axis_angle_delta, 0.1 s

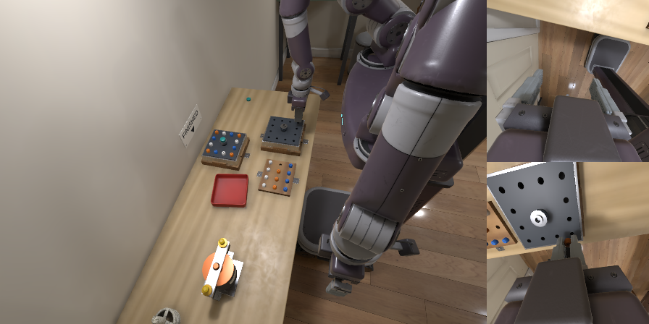R 291 -105 97, 0 1 -100, -2 -100 -1, 14. L 137 470 244, 0 1 -100, 0 -100 -1, 94. Base. Camera 226 624 800, 26 -54 -80, -95 -27 -12

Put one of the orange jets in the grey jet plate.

right position: -0.1 -0.8 -1.2; rotation: -0.99 -0.09 -0.04 0.5; gripper: 0.0
left position: 0.0 0.0 0.0; rotation: 0.86 0.51 0.01 0.1
base: 0.0 0.0 0.0
